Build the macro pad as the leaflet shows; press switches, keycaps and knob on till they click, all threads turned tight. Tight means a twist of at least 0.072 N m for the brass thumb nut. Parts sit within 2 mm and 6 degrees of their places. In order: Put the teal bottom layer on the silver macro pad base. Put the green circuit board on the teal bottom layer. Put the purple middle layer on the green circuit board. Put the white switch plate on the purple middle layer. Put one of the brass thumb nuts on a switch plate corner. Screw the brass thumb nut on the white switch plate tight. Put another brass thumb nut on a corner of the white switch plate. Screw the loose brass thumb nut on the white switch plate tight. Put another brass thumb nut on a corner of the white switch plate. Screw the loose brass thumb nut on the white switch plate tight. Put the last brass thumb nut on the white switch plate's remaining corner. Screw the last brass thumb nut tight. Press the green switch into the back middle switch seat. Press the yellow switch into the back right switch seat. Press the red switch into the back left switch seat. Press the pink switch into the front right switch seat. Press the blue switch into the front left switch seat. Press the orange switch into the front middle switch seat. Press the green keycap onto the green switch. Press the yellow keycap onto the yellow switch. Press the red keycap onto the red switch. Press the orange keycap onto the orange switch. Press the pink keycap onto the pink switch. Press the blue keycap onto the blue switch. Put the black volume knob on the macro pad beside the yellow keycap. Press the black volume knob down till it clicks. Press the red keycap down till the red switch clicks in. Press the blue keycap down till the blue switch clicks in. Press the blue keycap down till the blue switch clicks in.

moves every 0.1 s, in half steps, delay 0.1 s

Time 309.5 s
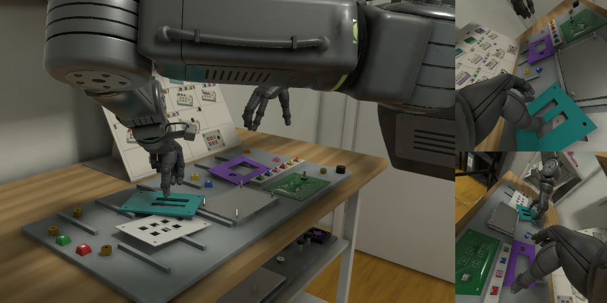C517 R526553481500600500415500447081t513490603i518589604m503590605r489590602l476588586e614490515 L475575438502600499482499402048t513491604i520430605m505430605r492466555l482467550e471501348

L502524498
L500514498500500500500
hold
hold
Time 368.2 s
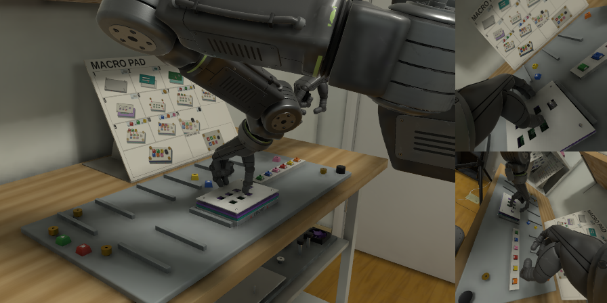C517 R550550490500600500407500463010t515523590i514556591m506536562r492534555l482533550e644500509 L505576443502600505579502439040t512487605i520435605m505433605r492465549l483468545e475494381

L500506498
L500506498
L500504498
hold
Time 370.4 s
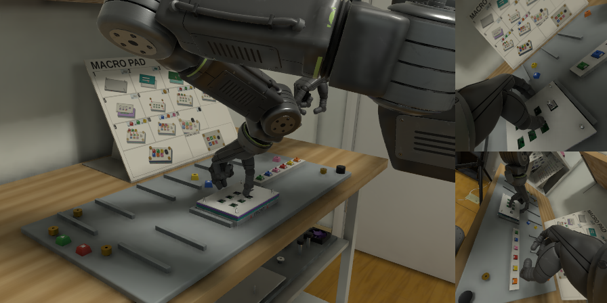C517 R550550490500600500407500463010t515523590i514556591m506536562r492534555l482533550e644500509 L505577443502600505579502439047t512490604i520431605m505431605r492465549l483468545e475495381

L500472498e501478494
L500460498t500499500r500501502l500500501e504468493
L502458498t500498500r500501504e502466490
L503462496t501497500l500499503e502472490
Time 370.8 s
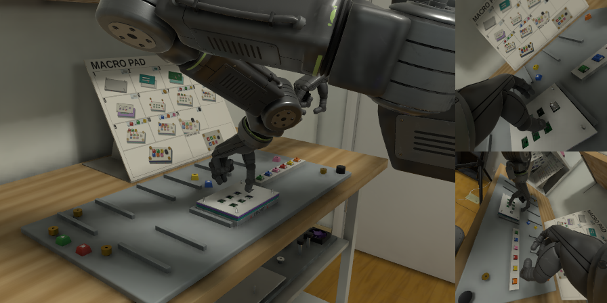C517 R550550490500600500407500463010t515523590i514556591m506536562r492534555l482533550e644500509 L505573443502600505579502439051t512494604i520431605m505431605r492465549l483468545e475493380

L501476496r500500503e502482492
Ll500500502
L500496498r500500502l500500502
hold
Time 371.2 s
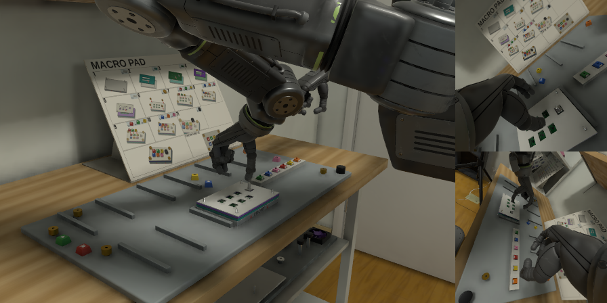C517 R550550490500600500407500463010t515523590i514556591m506536562r492534555l482533550e644500509 L505569442502600505579502439048t513491604i520431605m505431605r492465553l482467548e476489379

hold
Lr500501501
L491500494t500494500i500505500m500505500
L471500490500502500500t500489500i500511500m500510500
L442502483500504500500t500488500i500512500m500512500
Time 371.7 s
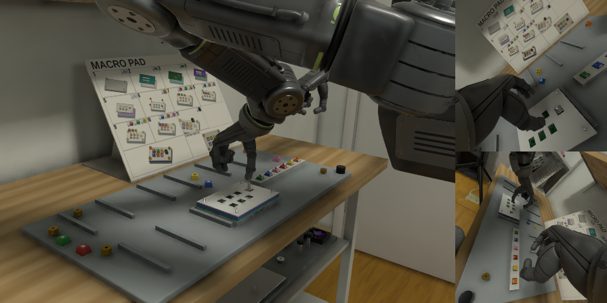C517 R550550490500600500407500463010t515523590i514556591m506536562r492534555l482533550e644500509 L505569442502600505579502439046t513490604i520432605m505432605r492466555l482468550e476489379

L409502474498506500500t500497500i500501500m500501500
L386504467498508502500t501486497i499506498m500506498r500500499l500499499e479514390
L371504462498510502500t500499500i500503500m500503500r499500500l500500501e483534378
L365506461498510502500t500498501l500500501e490538384
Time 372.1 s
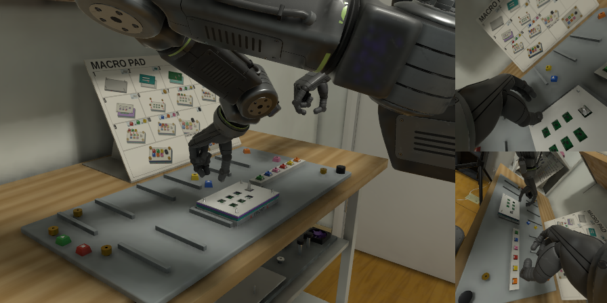C517 R550550490500600500407500463010t515523590i514556591m506536562r492534555l482533550e644500509 L495569440502600504577501437029t513481604i520440606m505440605r492466555l482467550e473489366

L361506460498510502500t500498500i500501500m500501500l500500501e497540391
L363504461498510502500t502481494i499509497m500508497r500499498l500500498
L363504461497510504500t499500500i501500500m500500501r501500500l501500500
L363504461497510504500i501498501e506522450
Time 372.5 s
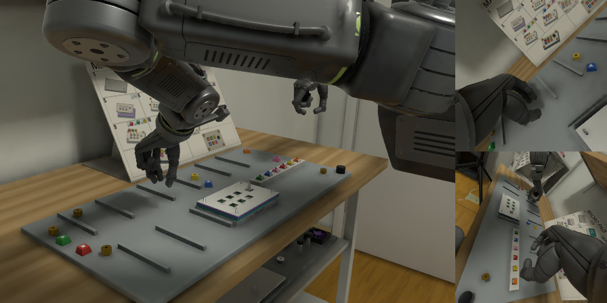C517 R550550490500600500407500463010t515523590i514556591m506536562r492534555l482533550e644500509 L468570433502600502573500431014t513472603i519446604m505445604r491466555l482467550e472496347

L363504461499510504500t499511503m500496502r500500501l500500501e505518466
L373510463500508502500
L388516468500508502500e498520498
L417524476e498524502
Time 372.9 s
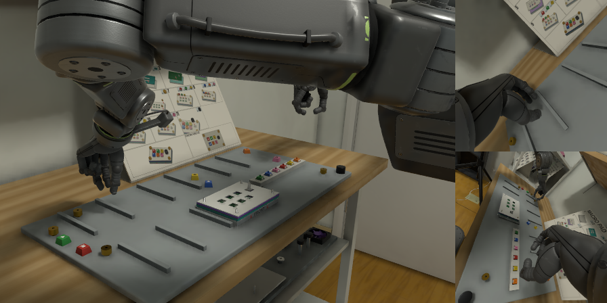C517 R549550490500600500407500463010t515523590i514556591m506536562r492534555l482533550e644500509 L445572427501600501568500427020t513477604i520444605m505444605r492466555l482467550e472498340

L452530486e497528506
L481528494500502502500e496522511
L496518497
L502506498500500502500
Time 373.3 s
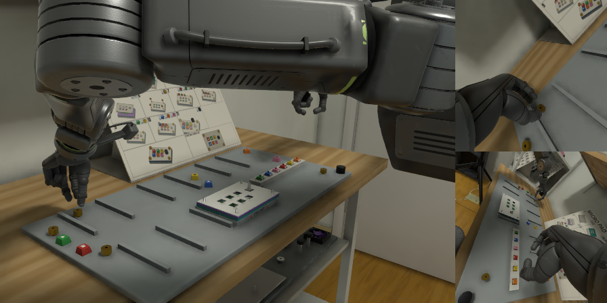C517 R549550490500600500407500463010t515523590i514556591m506536562r492534555l482533550e644500509 L434576424501600500567500425021t513477604i520444605m505444605r492466555l482467550e472502341

hold
hold
hold
hold
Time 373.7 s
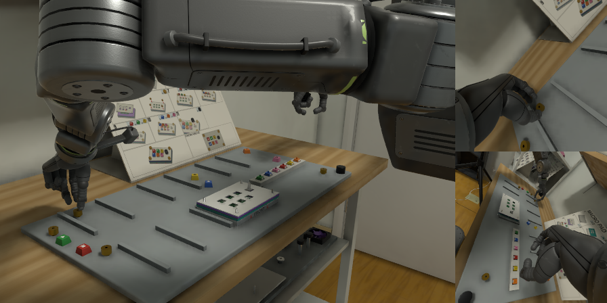C517 R549550490500600500407500463010t515523590i514556591m506536562r492534555l482533550e644500509 L434577424500600500567500425021t513477604i520444605m505444605r492466555l482467550e472503341

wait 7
L502498500
hold
hold
hold
L502512500
L502524500
L502528500
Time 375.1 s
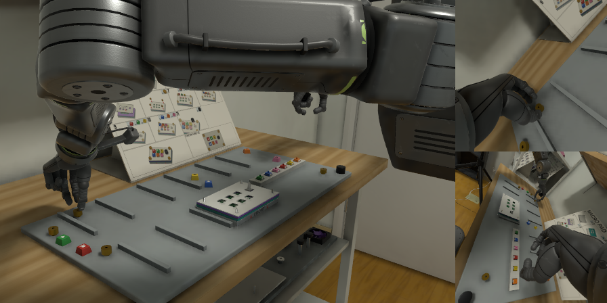C517 R550550490500600500407500463010t515523590i514556591m506536562r492534555l482533550e644500509 L434578424500600500567500425021t513477604i520444605m505444605r492466555l482467550e472503341

L502522500
hold
L502506498
hold
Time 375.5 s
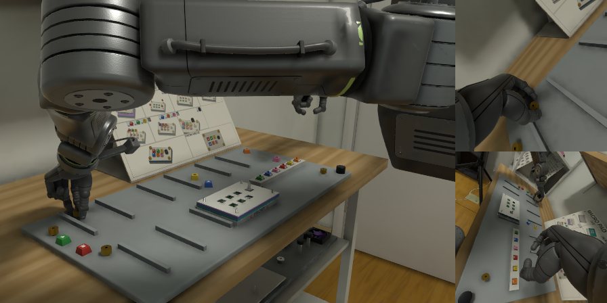C517 R549550490500600500407500463010t515523590i514556591m506536562r492534555l482533550e644500509 L434582424500600500567500425021t513477604i520444605m505444605r492466555l482467550e472505343

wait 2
Lt500495500i500505500m500505500
hold
Li500506500m500505500
Lt500496500i500507500m500505500
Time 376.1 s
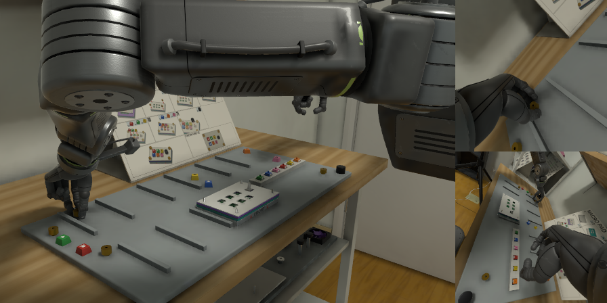C517 R550550490500600500407500463010t515523590i514556591m506536562r492534555l482533550e644500509 L434582424500600500567500425015t513475604i520446606m505447605r492466555l482467550e472505343

Lt500498500i499507500m500505500
Lt500501500i499508499m500500499
Lt500498499i499505499m500502499
Lt500492497m500504498r500500499l501500499
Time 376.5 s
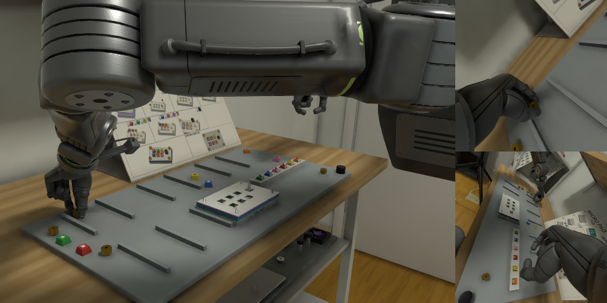C517 R550550490500600500407500463010t515523590i514556591m506536562r492534555l482533550e644500509 L434582424500600500567500425010t513474605i520452606m505450606r492466555l482467550e472505343

Lt501487496i499503498m500506498r500500497l501500498
Lt501489497i499504498
Ll501500498
Lt500494499i499504499m499505498r500500498l500500498
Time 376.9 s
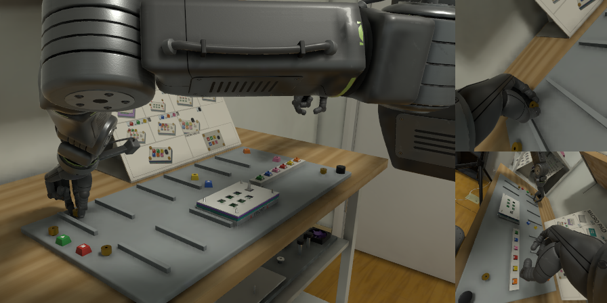C517 R550550490500600500407500463010t515523590i514556591m506536562r492534555l482533550e644500509 L434582424500600500567500425008t513472604i520452606m506450606r492466553l482467548e472505343

Lt500493499r500500498
Lt500492498m499506498r500500498l500500498
Lt501490497i499505498r500500498
Lr500500498l501499498
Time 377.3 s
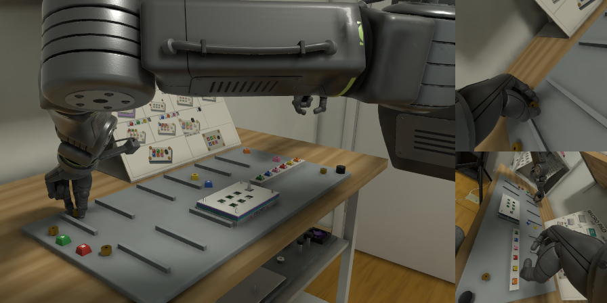C517 R550550490500600500407500463010t515523590i514556591m506536562r492534555l482533550e644500509 L434582424500600500567500425009t513472605i520452606m505450606r492466551l482467546e472505343

L502498498t500491497r500499498
L502494498t500494498i499502499m500505498l500499499
L502484498
L502466500r500499500
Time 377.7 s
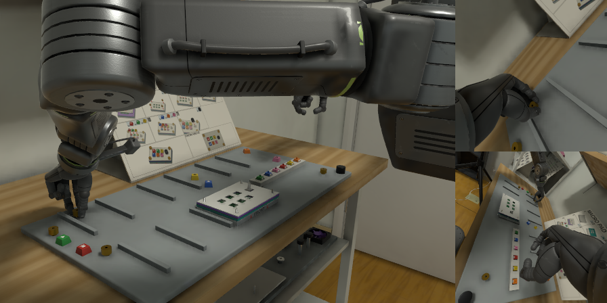C517 R549550490500600500407500463010t515523590i514556591m506536562r492534555l482533550e644500509 L434582424500600500567500425008t513472604i520453605m505450606r492466549l483466544e472505342

L512450502
L542446514500504500500e504472493
L576452529500508500500
L604468541500512500500
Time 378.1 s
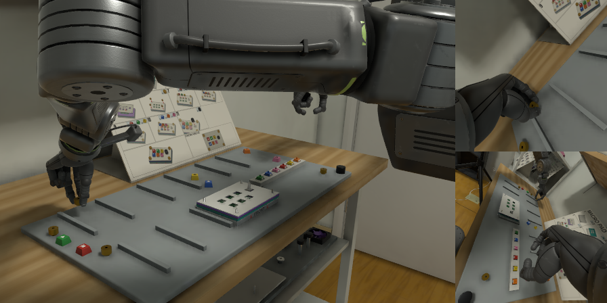C517 R549550490500600500407500463010t515523590i514556591m506536562r492534555l482533550e644500509 L436575425500600500566500425008t513472604i520453605m505450606r492465549l482466544e472502341

L621482548500512500500t499492498i500503499m500505497
L629494550500514500500t499491497m500506497r499499499
L630500552500514500500l500499499e491500545
L631500550500514500500e492502553
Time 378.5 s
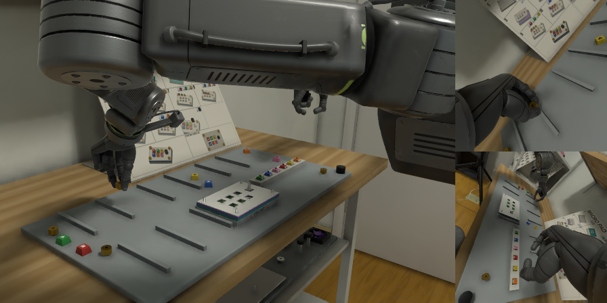C517 R550550490500600500407500463010t515523590i514556591m506536562r492534555l482533550e644500509 L455571433500600500561500421008t513472604i520453605m505450605r492465549l482466544e472501343

R498500498 L631500550500514498500r500500499e493500566
R489502494500498500500 L631502550500514498500l500500499e496506575
R472502486500494500500 L629500550500514498500e500506586
R448508475500488500500 L629498550500514500500
